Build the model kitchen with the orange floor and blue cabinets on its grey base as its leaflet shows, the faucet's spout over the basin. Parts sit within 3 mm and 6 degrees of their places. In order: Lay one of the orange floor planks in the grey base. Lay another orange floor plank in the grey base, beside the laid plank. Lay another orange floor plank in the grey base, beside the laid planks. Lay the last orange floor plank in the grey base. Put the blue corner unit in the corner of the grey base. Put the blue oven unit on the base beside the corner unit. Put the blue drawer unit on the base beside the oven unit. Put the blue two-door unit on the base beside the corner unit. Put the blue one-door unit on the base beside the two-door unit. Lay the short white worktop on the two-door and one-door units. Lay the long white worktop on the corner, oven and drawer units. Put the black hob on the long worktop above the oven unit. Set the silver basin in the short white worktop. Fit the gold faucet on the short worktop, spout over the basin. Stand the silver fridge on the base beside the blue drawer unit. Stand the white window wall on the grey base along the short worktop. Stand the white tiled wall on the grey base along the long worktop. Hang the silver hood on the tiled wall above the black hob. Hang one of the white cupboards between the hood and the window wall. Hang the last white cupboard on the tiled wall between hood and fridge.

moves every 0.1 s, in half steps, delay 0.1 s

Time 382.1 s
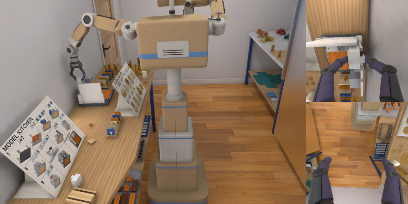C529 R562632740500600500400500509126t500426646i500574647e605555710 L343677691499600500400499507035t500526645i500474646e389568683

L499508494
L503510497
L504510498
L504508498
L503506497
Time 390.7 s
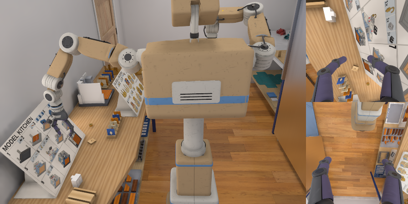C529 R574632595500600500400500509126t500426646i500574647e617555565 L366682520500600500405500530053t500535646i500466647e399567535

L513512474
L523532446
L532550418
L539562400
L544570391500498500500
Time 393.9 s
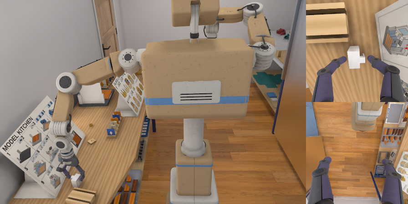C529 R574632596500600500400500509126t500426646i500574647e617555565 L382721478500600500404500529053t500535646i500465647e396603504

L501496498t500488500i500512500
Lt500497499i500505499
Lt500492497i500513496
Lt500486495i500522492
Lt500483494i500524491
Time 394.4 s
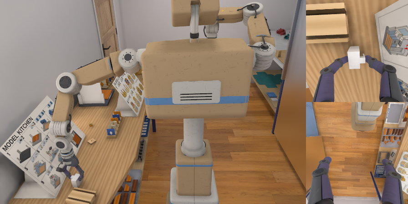C529 R574632595500600500400500509126t500426646i500574647e617555565 L382721478500600500404500529037t500527646i500473647e396603504

Lt500483494i500524491
Li500524492
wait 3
L503486497
L501470498500498500500
L499448504500494500500
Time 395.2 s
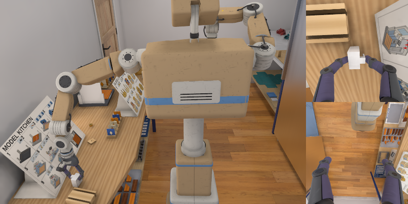C529 R574632595500600500400500509126t500426646i500574647e617555565 L382719478500600500404500529035t500526645i500474646e395603504

L497428513500490500500
L490408538500484500500
L483398563500478500500
L478400582501472498500
L474404590501468498500
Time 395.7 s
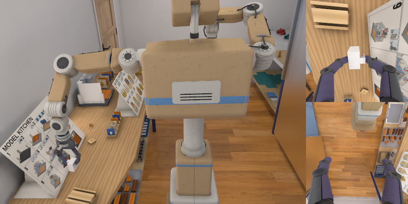C529 R574632596500600500400500509126t500426646i500574647e617555565 L379699487499600499401499516035t500526645i500474646e393587517

L470406594501468498500
L472406593501468498500
L475406585501472498500
L477406576500476500500
L483422556500484500500
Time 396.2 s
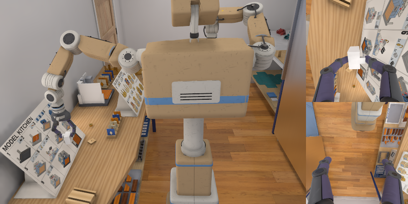C529 R574632596500600500400500509126t500426646i500574647e617555565 L371674511499600500401499488035t500526645i500474646e399566536

L491446534501492498500e521472522
L494470513501496498500
hold
hold
hold
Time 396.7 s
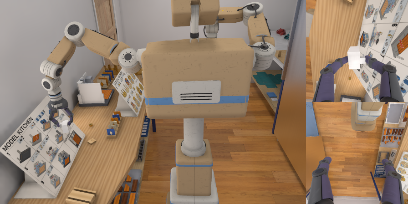C529 R574632595500600500400500509126t500426646i500574647e617555565 L369665518500600499402500482035t500526645i500474646e405558541

hold
B501500500
B504501500
B507501500
B510501500
B513502500
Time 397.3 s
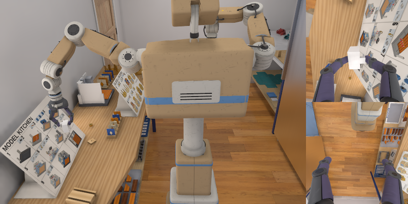C529 R574632597500600500400500509126t500426646i500574647e617555567 L369665519500600500402500482035t500526645i500474646e404558543

L504496498 B516503500
B519503500
B522503500
B525503500
B528504500
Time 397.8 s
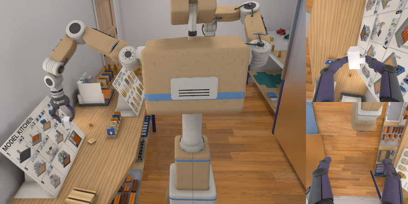C529 R573632606500600500400500509126t500426646i500574647e616555575 L368665528500600500402500482035t500526645i500474646e404558552

B530504500
B532505500
B534505500
B537505500
B539506500
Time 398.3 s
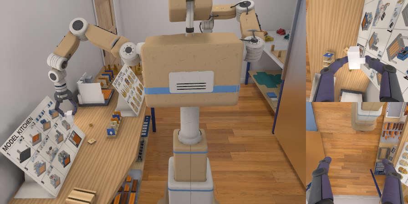C529 R572632622500600500400500509126t500426646i500574647e615555592 L368665544500600500402500482035t500526645i500474646e403558568

R504498498 B540506500
B542506500
B545506500
B546507500
B547507500
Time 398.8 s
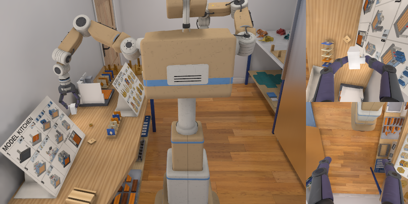C529 R571632643500600500400500509126t500426646i500574647e614555613 L367665566500600500402500482035t500526645i500474646e402558589

B547507500
B548507500
B550508500
B550507500
B550507500
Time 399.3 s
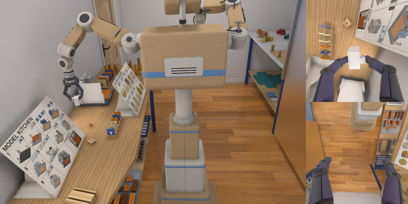C529 R570632669500600500400500509126t500426646i500574647e613555639 L365665591500600500402500482035t500526645i500474646e400558615

B550507501
B550508500
B550508500
B550507500
B550507500
